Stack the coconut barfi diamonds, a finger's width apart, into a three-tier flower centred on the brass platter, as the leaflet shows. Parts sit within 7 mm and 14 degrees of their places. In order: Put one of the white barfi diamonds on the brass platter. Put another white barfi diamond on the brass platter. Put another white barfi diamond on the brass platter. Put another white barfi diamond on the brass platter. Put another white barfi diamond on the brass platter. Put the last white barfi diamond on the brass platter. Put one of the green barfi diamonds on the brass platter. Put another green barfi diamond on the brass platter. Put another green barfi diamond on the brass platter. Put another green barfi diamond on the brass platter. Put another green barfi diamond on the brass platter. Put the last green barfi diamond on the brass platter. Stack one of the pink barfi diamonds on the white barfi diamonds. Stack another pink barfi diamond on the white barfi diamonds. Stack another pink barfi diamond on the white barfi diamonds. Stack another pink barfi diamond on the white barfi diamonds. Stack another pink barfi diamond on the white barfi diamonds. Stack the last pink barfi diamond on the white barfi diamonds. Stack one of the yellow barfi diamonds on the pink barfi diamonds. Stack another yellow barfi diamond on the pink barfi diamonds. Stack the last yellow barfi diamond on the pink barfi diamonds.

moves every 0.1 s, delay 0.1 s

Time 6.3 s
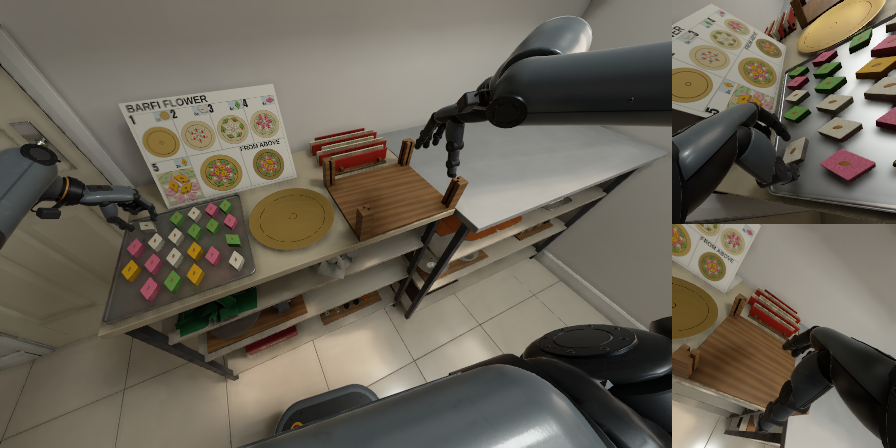C548 R554572363500600499475501597096t517487622i529606623m506607625r482607621e604507262 L363618361500600500437500423023t517481624i526427625m506456574r487459567e381570264

hold
L500501499
hold
hold
Lt500497500i500503500
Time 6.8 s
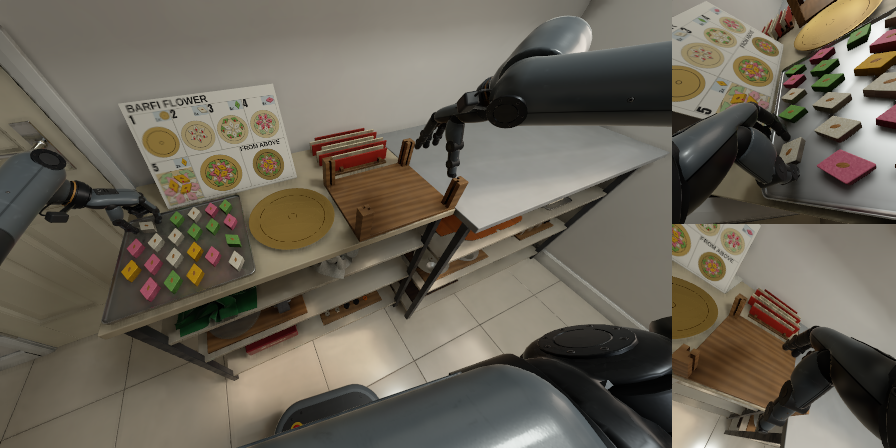C548 R554572363500600499475501597096t517487622i529606623m506607625r482607621e604507262 L364621361500600500436500423023t517481624i526427625m506456574r487459567e381571263

Lt500494500i500505500
hold
Lt500495500i500505500
Lt500498500i500505500
L500499500t500497499i500503499r500500499
L500493500t500493498i499506498m500500497r500500497
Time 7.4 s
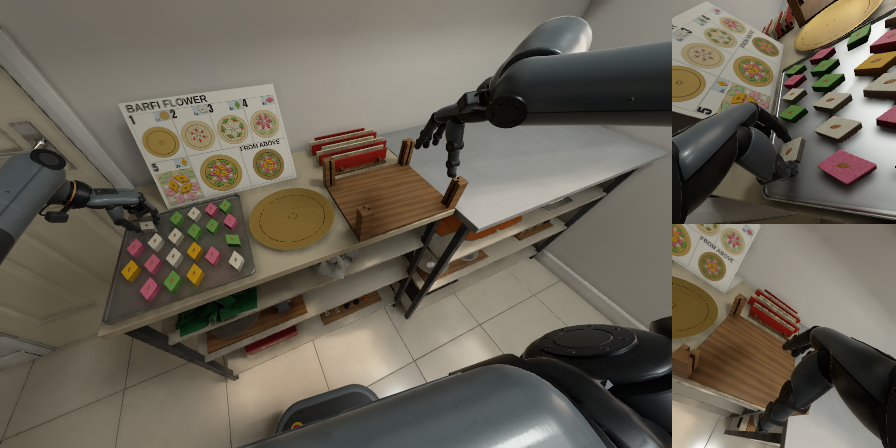C548 R554572363500600499475501597096t517487622i529606623m506607625r482607621e604507262 L364621361500600500436500423015t517476624i525432625m506456574r487459567e381571263

L501486500
L505482501t501492499i500507499m500500497r500500497e497492496
L512482502500499500500m500500497r500500497e495491494
L524485504500497500500t502493499m500500497r500500497
L535490505500496500500m500500497r500500497
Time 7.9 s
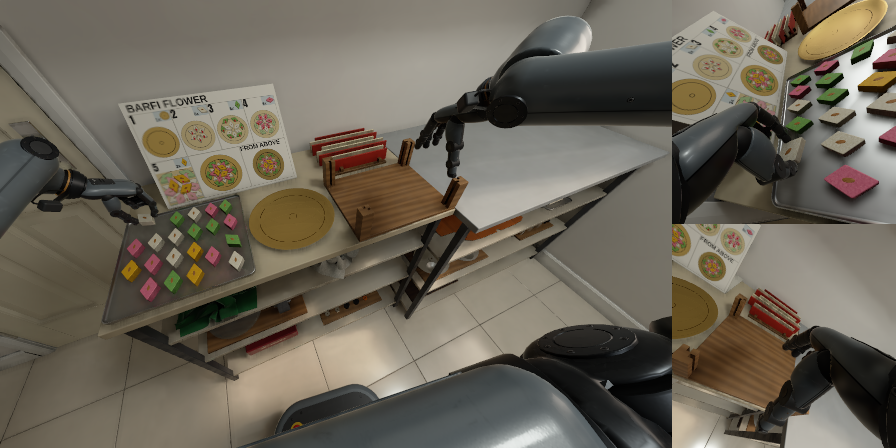C548 R554572363500600499475501597096t517487622i529606623m506607625r482607621e604507262 L368613362500600500437500422014t516475624i525432625m506456570r487459562e380568262

L544496506500496500500
L549498508500496500500m500500497r500499497
L551500508500497500500
L551500508500497500500
L551500509500496499500e503501506
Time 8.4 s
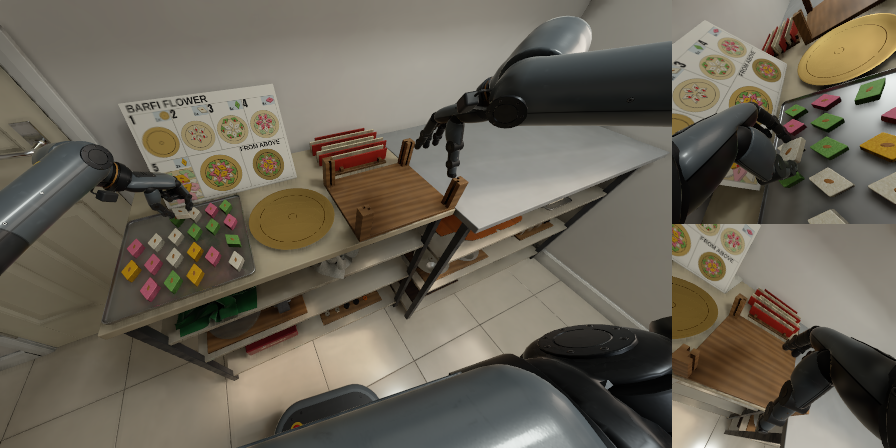C548 R554572363500600499475501597096t517487622i529606623m506607625r482607621e604507262 L394612366499600500443499418014t517475624i525432625m506456566r487458558e378569258

L551500508500496499500
L551500508501496500500
L552500508501496500500
L551500508500497500500
L550500508500497500500
